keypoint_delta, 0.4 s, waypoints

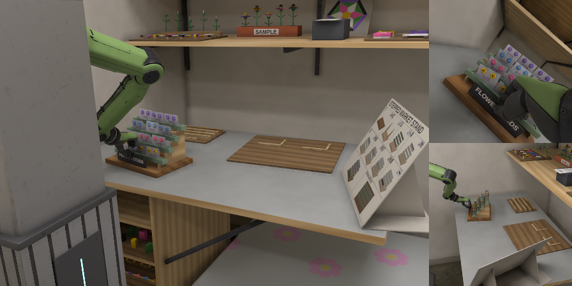R -328 506 1475, 18 94 27, 43 -33 84, 0, tips 22 47 122, 19 61 127, 6 34 78, -10 33 67. Base. Camera 559, -1 30 95, 100 3 0

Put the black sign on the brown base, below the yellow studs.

R498505502508499495508499495t501505498i500493498m500500500r500500500 B500500500
